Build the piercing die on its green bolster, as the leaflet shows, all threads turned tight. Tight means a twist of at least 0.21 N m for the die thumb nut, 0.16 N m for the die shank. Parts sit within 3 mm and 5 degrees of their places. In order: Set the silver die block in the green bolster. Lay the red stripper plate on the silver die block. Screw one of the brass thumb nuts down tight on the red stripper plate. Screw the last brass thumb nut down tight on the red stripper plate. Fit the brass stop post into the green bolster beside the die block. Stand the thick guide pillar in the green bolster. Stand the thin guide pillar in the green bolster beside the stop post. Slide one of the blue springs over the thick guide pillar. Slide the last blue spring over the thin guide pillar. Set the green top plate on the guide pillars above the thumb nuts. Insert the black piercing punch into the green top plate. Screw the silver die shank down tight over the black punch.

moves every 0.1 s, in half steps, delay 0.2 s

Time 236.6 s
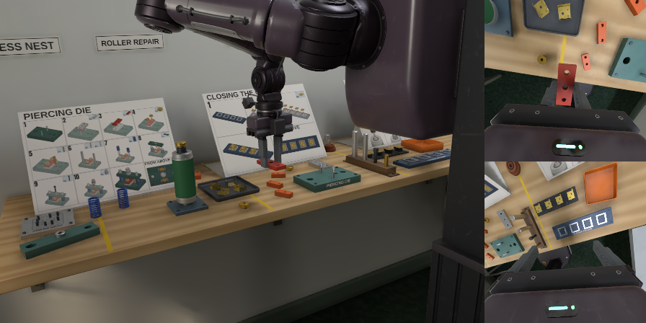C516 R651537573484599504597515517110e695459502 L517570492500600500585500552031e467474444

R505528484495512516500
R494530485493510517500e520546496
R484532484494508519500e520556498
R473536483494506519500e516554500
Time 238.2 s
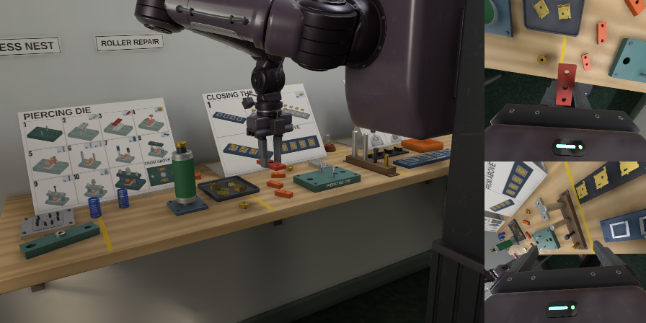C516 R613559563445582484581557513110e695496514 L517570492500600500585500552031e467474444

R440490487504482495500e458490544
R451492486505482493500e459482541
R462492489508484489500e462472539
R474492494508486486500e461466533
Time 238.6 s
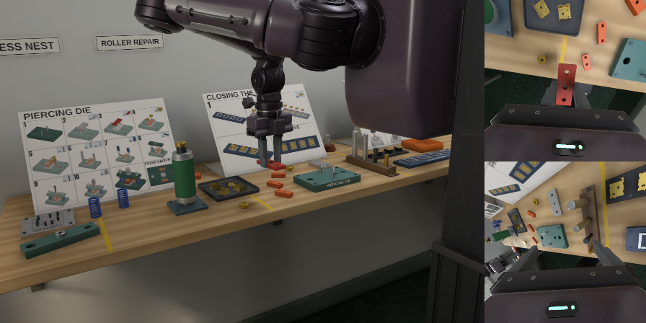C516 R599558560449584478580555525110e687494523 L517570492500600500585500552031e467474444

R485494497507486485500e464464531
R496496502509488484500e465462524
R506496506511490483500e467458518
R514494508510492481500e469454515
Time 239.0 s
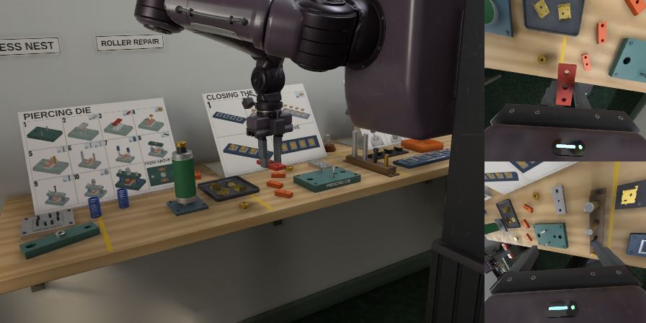C516 R594557559461590478581544537110e679486529 L517570492500600500585500552031e467474444

R520492512510494481500e474456510
R525490516511496483500e476458506
R528488519511498483500e479458503
R530486518511500483500e478460501
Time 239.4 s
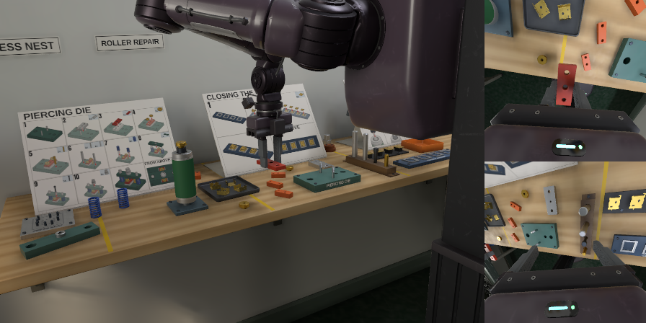C516 R597556562475595484584530545110e675477531 L517570492500600500585500552031e467474444

R532486517511500483500e479462500
R533484518509500484500e481464499
R530484518508500486500e483468498
R528484514508502489500e486472496
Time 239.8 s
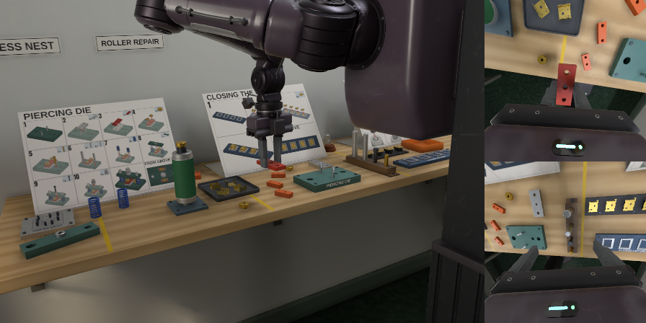C516 R604553567488599492587515547110e672468530 L517570492500600500585500552031e467474444

R526484513508502489500e488474495
R522486511506502490500e487480498
R518488508505502493500e489482497
R515490507504500495500e492484498
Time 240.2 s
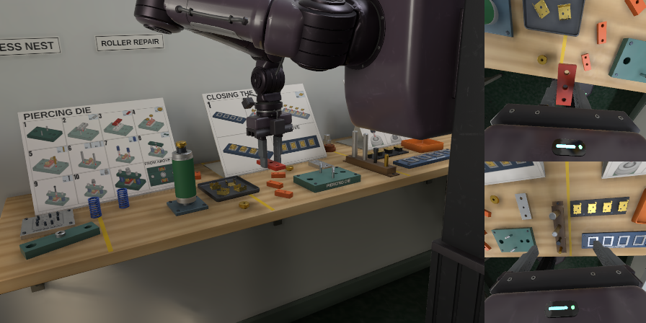C516 R610550571496600497588505547110e670463528 L517570491500600500585500552031e467474444

R511492503503500496500
R506494499
R504498498
hold
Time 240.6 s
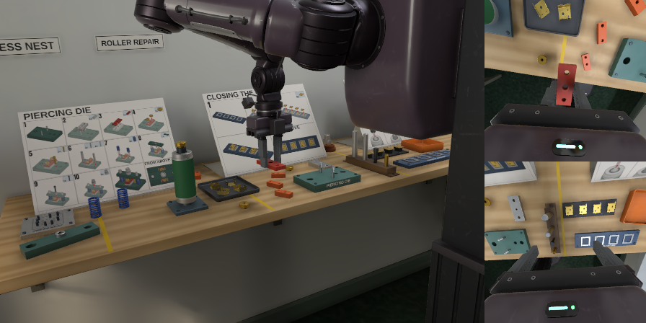C516 R613548572500600500589501546110e670461527 L517570492500600500585500552031e467474444

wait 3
R500498496
R499496494
hold
hold
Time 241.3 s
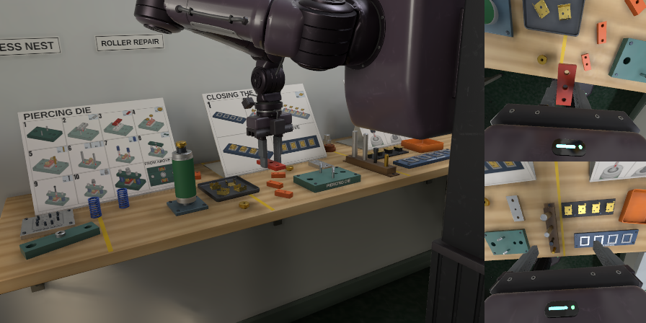C516 R613548572500600499589500546110e670461527 L517570492500600500585500552031e467474444

R498500496502500499460
R489502497502500499460
R475508496500500500460
R451516495500500500460
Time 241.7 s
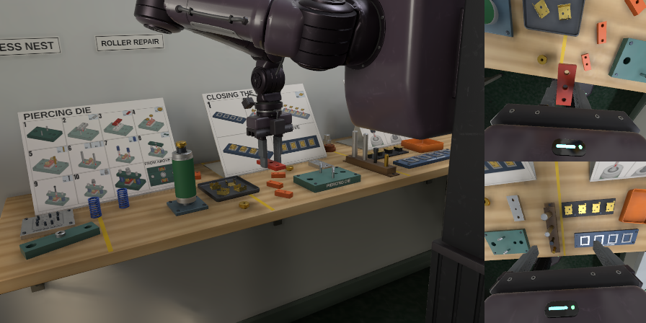C516 R613548572500600500589500546110e669461528 L517570492500600500585500552031e467474444

R428522494500500500473
R412528493e421500530
R402532492e411502528
R399534491e410522531
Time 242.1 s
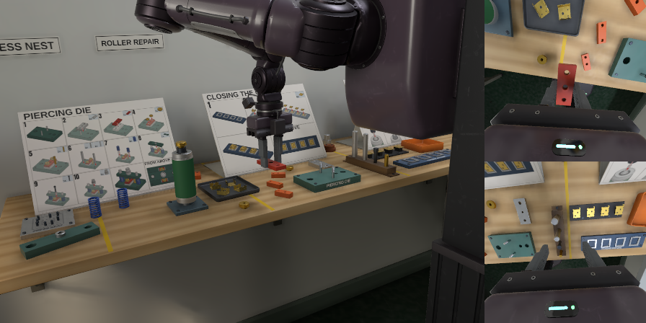C516 R600553572500600500589500546062e657461533 L517570492500600500585500552031e467474444

R400534493503500501500e414536531
R404538491
R409546493
R428566494
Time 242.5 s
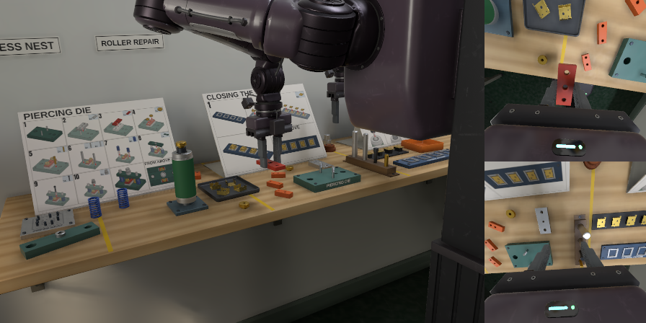C516 R578561570501600500589499546062e639466539 L516570491500600500585500552031e467474444

R450582496e443566513
R476588497
R496582497
R504558500e489552506
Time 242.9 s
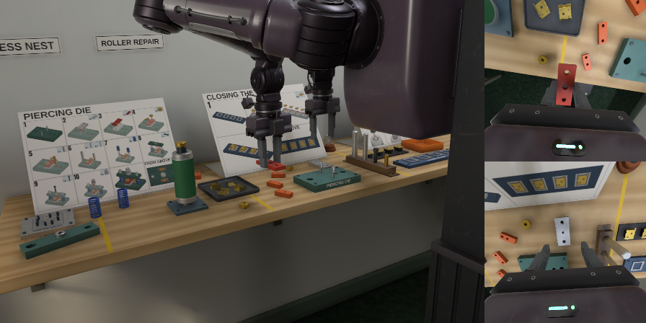C516 R563576569501600500589499546062e626478541 L516570491501600500585499552031e467474444

R504534500e497536504
R504514498e496516500
Re493506499
hold
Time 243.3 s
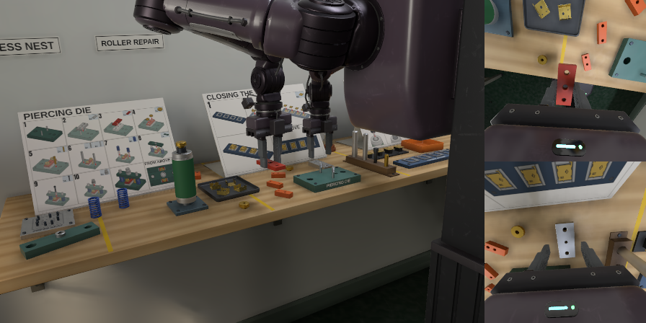C516 R563588569500600500589500546062e625486542 L517570491500600500585500552031e467475444

hold
hold
hold
R504500500
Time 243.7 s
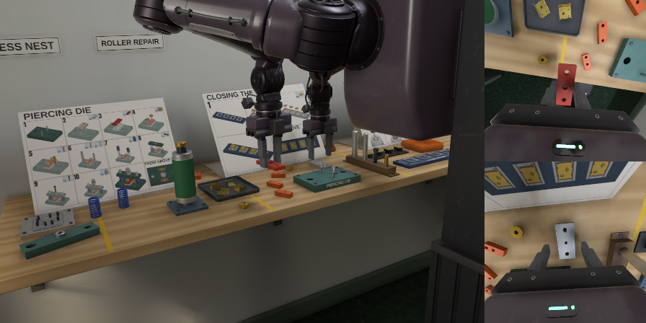C516 R563588569500600501589499546062e625485542 L516570491500600500585500552031e467474444

hold
hold
hold
R504504498
R504514498
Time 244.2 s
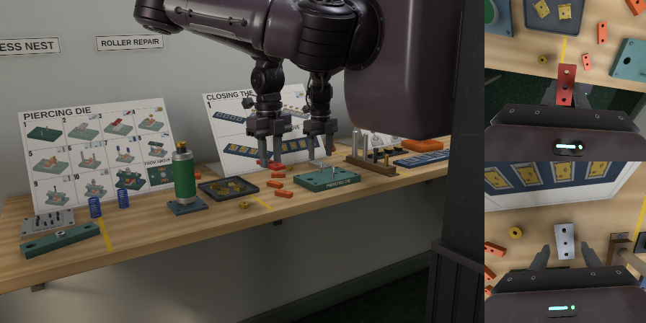C516 R564588570500600501589499546062e625486542 L517570491500600500585500552031e467474444

R504526498500502500500
R503532496
R503528496498500501500
R502518499
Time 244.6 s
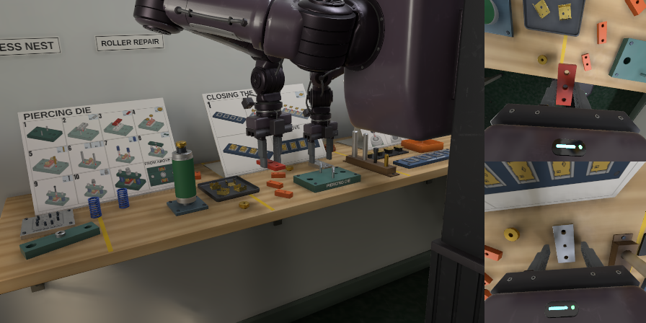C516 R564594570500600500589499545062e624489542 L517570491500600500585500552031e467474444

R502508499
hold
hold
hold
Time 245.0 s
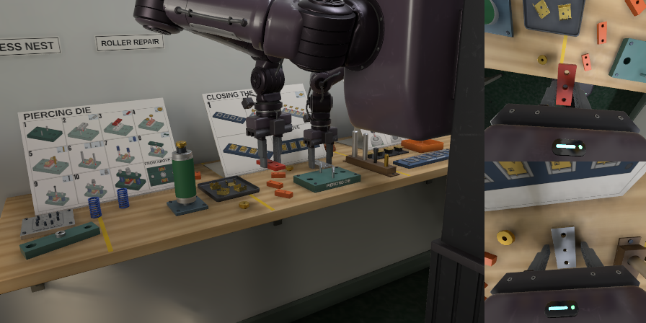C516 R564596569500600500589500546062e624491542 L517570491500600500585500552031e467474444

R502498499500500500460
R502498499500500500460
R503498496500500500460
R503498496500500500460
R502498499500500500460
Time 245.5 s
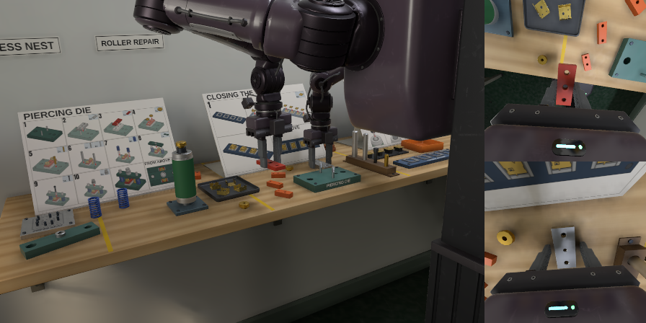C516 R564596569500600500589500546043e624491542 L516570491500600500585500552031e467474444

R502498499500500500490
R502490499500500500490
R502478499500500500490
R502456495501492502500
R501436486501476502500
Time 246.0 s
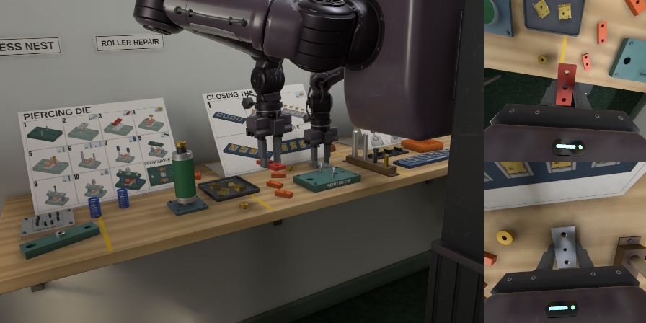C516 R564595570500600500589500546040e624490542 L516570492500600500585500552031e467474444

R499434478500454500500e503454496
R499458469500436500500e497458495
R499480464502428499500
R499486464502424499500
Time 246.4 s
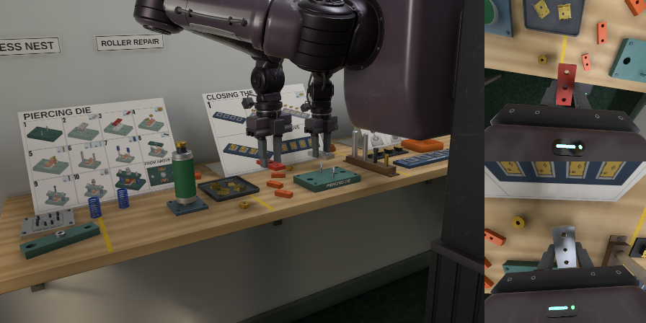C516 R564584566500600500575500567040e627481542 L517570491500600500585500552031e467474444

R497484465500424500500
R500486463500424500500e492474493
R500486463500424500500e492476493
R499484464500424500500e499492498
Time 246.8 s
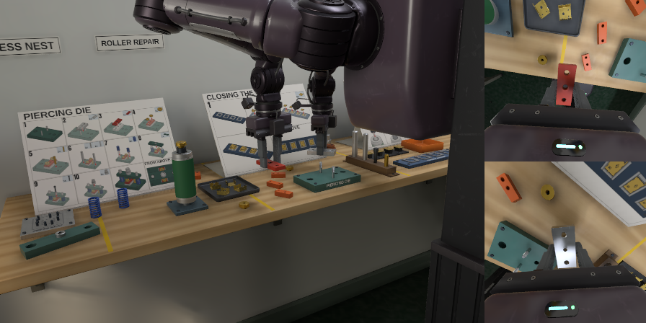C516 R563581559500600500526500597040e627475541 L516570492500600500585500552031e467474444

R499484464500424500500e496492497
R500486463500424500500e492480493
R499486464500422500500e486478492
R499486464500422500500e493484495
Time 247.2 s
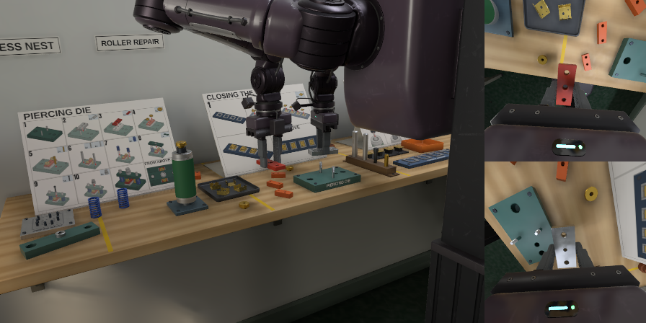C516 R563579551500600500468500595040e627471540 L517570491500600500585500552031e467474444

R500486463500424500500e496494497
R499484464500424500500
R500484463500424500500
R500486463500424500500
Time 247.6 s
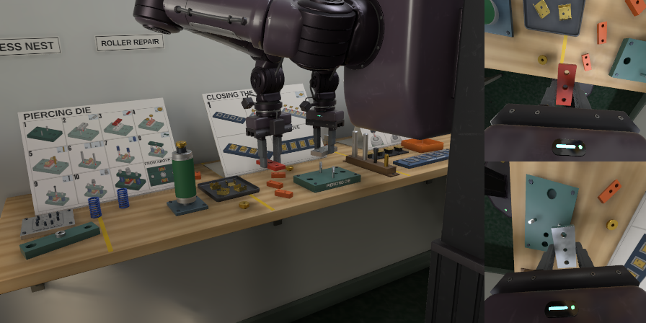C516 R562577544500600500421500561040e626468539 L516570491500600500585500552031e467474444

R499486464500422500500
R499486464500422500500e483472486
R500492466500428500500
R501504472500432500500e488506500
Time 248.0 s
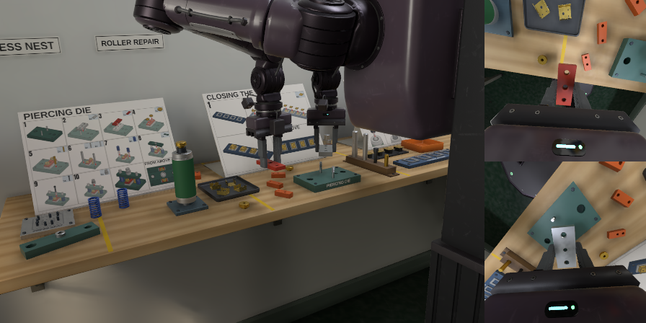C516 R561574536500600500400500506040e624462536 L517570491500600500585500552031e467474444

R501516481498446501500
R502524492498464501500
R502520499500480500500
hold
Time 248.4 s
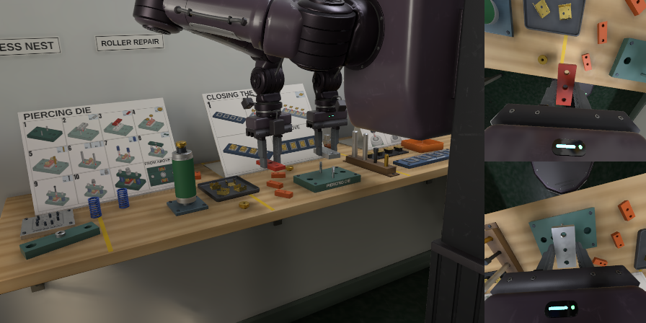C516 R561576531500600499408500461040e622464536 L516570491500600500585500552031e467474444

hold
hold
hold
R504498498
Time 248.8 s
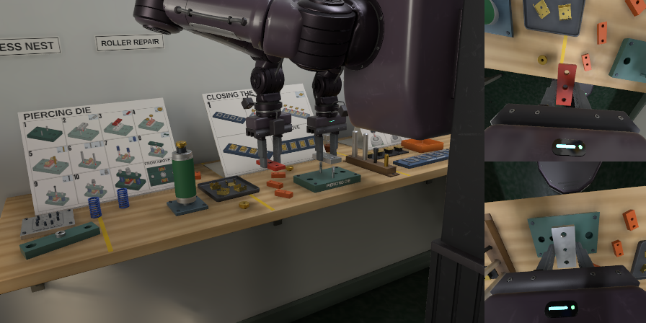C516 R561579531500600499410500456040e621464536 L516570491500600500585500552031e467474444

R504502498
R503506496e499520507
R503508496
R504508498
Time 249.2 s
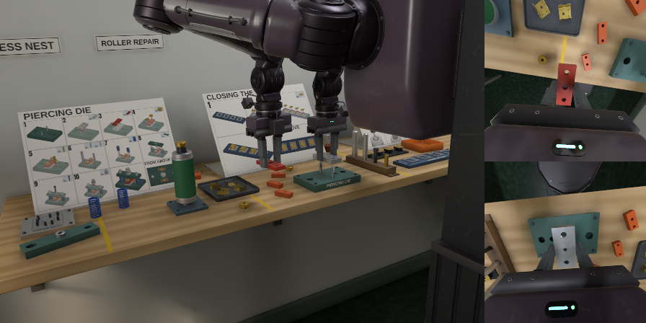C516 R561579531500600500410500456040e621466537 L516570491500600500585500552031e467474444

R503508501
R502506499e498516505
R503506496
R504508498
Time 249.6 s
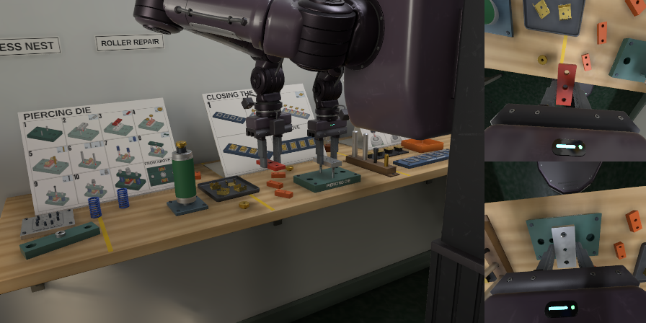C516 R561582531500600500410500456040e621469538 L516570491500600500585500552031e467474444

R504510498
R502508499
R501508497
R501508497
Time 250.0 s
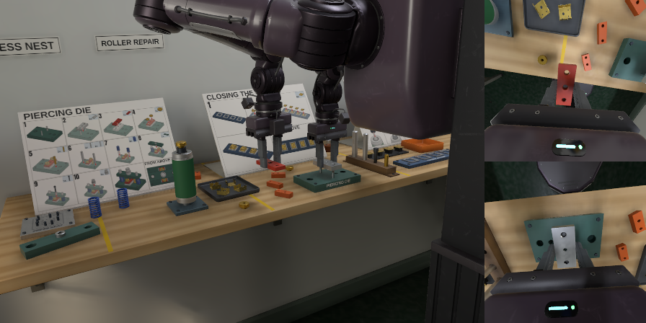C516 R561584531500600500410500456040e621470539 L516570491500600500585500552031e467474444

R504508498
R504506498
R504508498
R504508498
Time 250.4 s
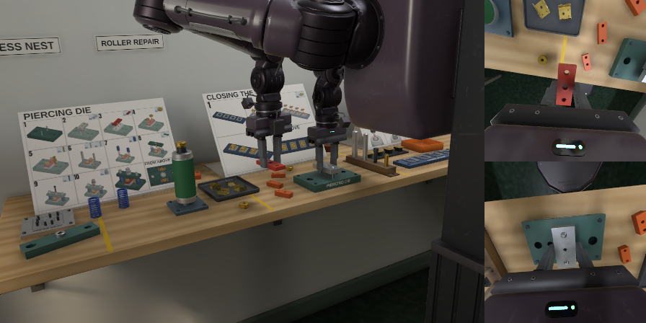C516 R561587531500600500410500456040e620472539 L516570491500600500585500552031e467474444

R504508498
R501508497
R501508497
R504506498
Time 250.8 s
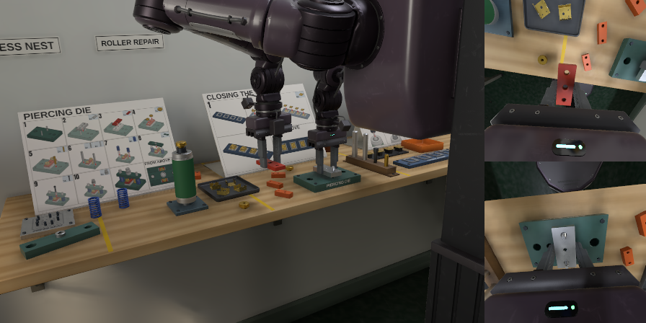C516 R561589531500600500410500456040e619474539 L516570491500600500585500552031e467474444

R504506498
hold
R502496499500500500500
hold
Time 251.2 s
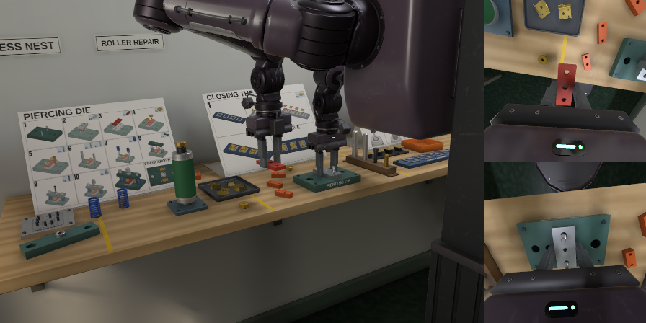C516 R561591531500600500410500456040e619475539 L517570491500600500585500552031e467474444

hold
hold
hold
hold
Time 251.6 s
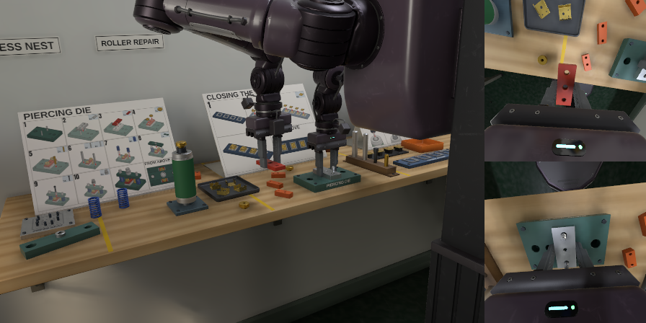C516 R561591531500600500410500456040e619474539 L516570491500600500585500552031e467474444

R504500498500500500511
hold
hold
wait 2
R501498497
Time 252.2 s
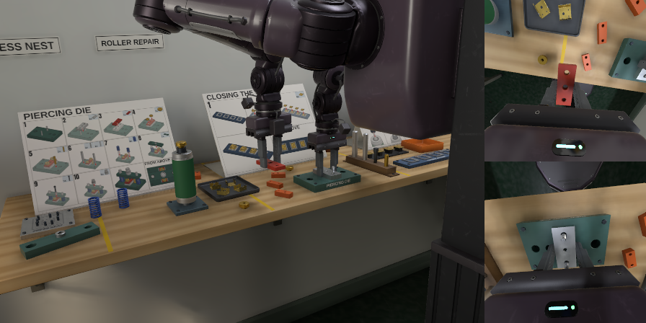C516 R561591531500600500410500456048e619475539 L516570491500600500585500552031e467474444

hold
R502488499
R503474501
R508458507
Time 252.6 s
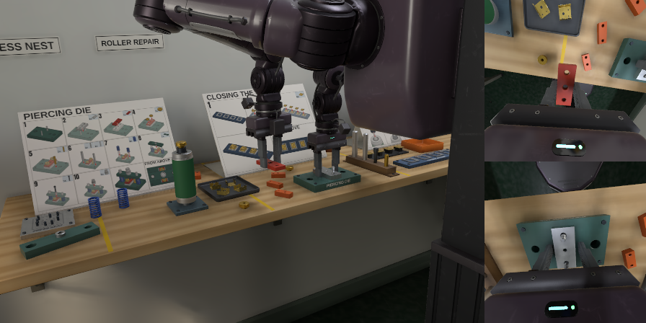C516 R561590531500600500410500456051e619474539 L516570491500600500585500552031e467474444

R514448517
R523450529
R529456536
R529460541e544490501
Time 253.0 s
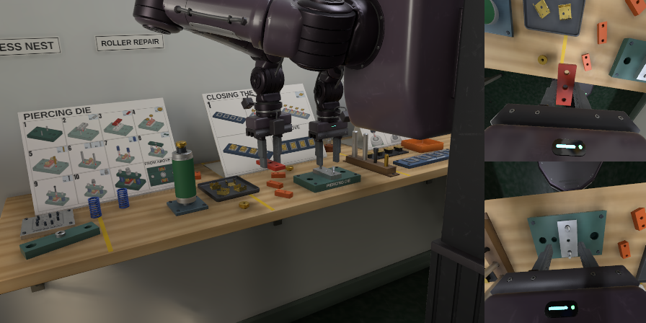C516 R564580535500600500410500456051e626468539 L516570491500600500585499552031e467474444

R530460543e545498503
R529460541e538492499 L510498506
R529458541e531482494 L519500514
R531458540e527480492 L538506532500502500500
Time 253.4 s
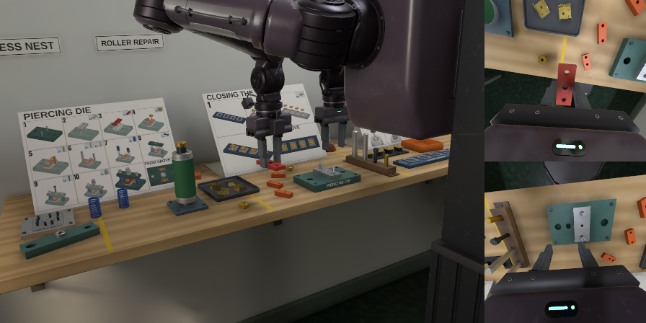C516 R570571544500600500410500456051e636466539 L517570492500600500585500552031e467474445

R532460542 L557510546500504500500
R535462547500502500500e530500497 L573512558501504502500
R537466551500506500497e532510501 L579512566501504502500
R543478558500516500500e527508499 L582512567500504500500
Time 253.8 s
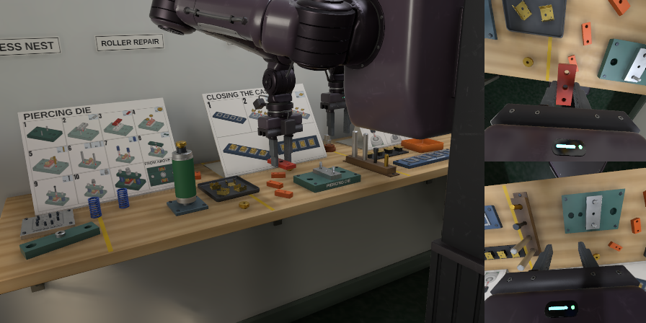C516 R576562554500600500410500456051e643463537 L528572502500600500587500550031e475475460

R550492566500524500500 L582514567502504499500
R556510572500534500500 L579514566502506499500
R557526576502544499500 L578512567
R560536576502548499500 L572512561502504499500
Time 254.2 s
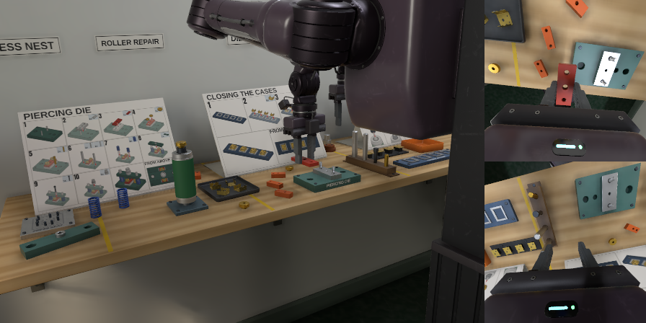C516 R587561569500600499404499473048e650465537 L546576517500600500588500547031e491478478

R557538576502548499500 L563510552502504499500
R549542564502544499500e499546514 L545506537e558506527
R539546550502536499500 L528502521
R522540527500522500500 L511500508
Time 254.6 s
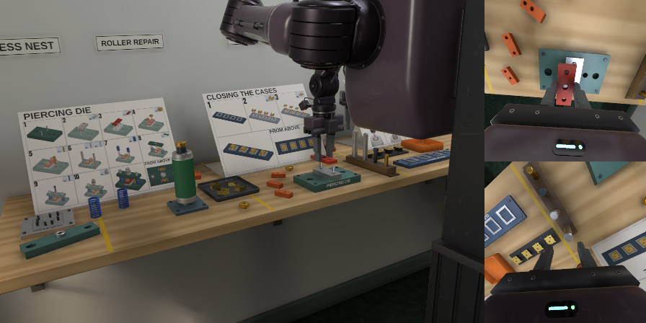C516 R600570586500600499400500508048e652473539 L560579529500600500589500545031e506481487

R506528506503510501500 L502498499500502500500
R498514496503504501500
hold
R501498497
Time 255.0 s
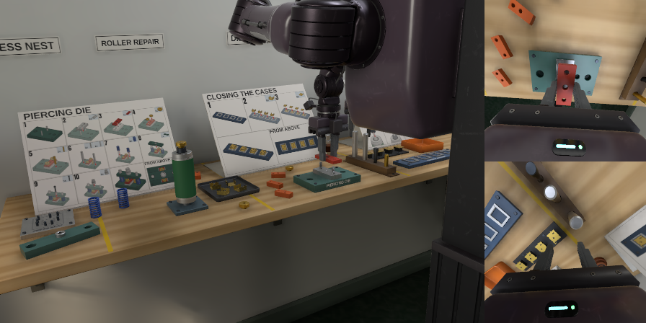C516 R603577590500600500402500520048e652478540 L562579531500600500590500544031e509481488

hold
L498498496
R498498496
R497498495 L497498495
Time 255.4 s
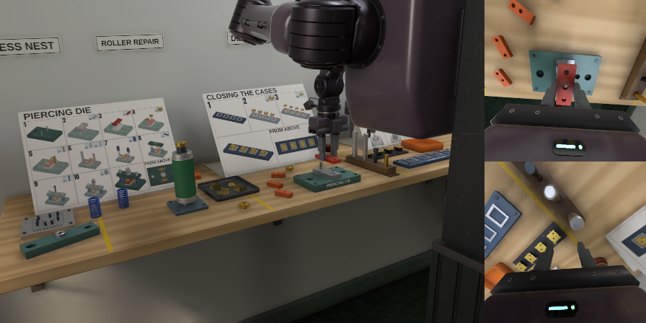C516 R603577590499600500402499520048e652478540 L562579531500600500590500544031e509481488

R494498494 L495498496
L495498496
hold
hold
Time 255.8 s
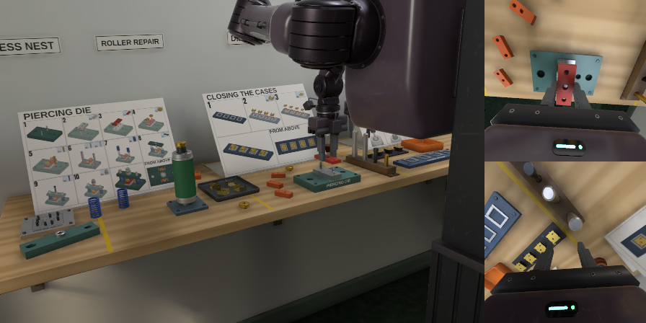C516 R602577590499600500402499520048e651478540 L561579531500600500590500544031e508481487

hold
L501500497
L499504498500498500500
L497508499
L499510498
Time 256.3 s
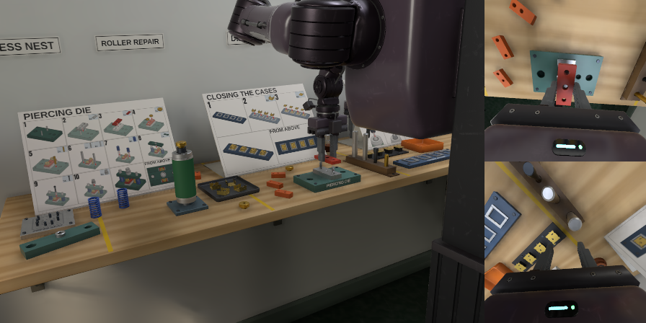C516 R602577590499600500402499520048e652478540 L561580531500600500590500545031e508481488

L501510497
L498508496
L498508496
L498508496
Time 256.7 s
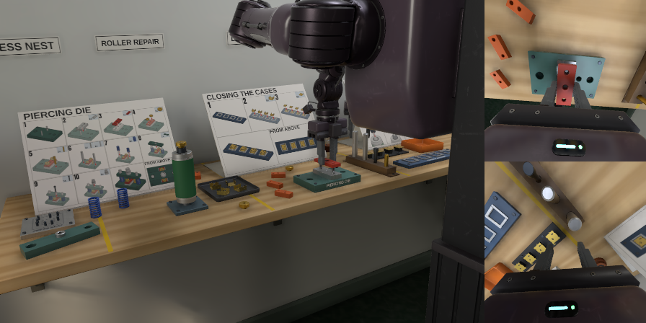C516 R602577590499600500402499520048e652478540 L561582531500600500589500545031e509483488

L501508497
L501508497
L498508496
L498508496
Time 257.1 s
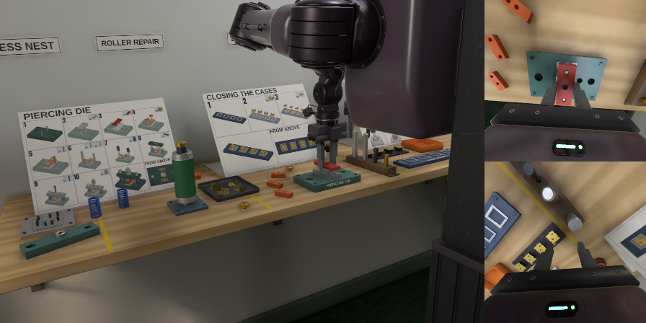C516 R602577590499600500402499520048e652478540 L561585531500600500589500545031e509484488

L498508496
L499510498
L499510498
hold
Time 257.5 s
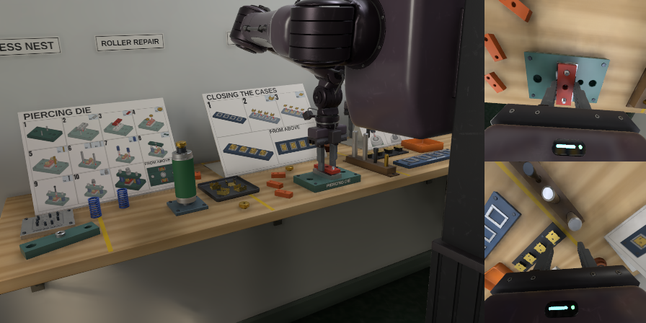C516 R602577590499600500402499520048e652478540 L561587531500600500589500545031e509486489

L499498498
hold
hold
L500498496
hold
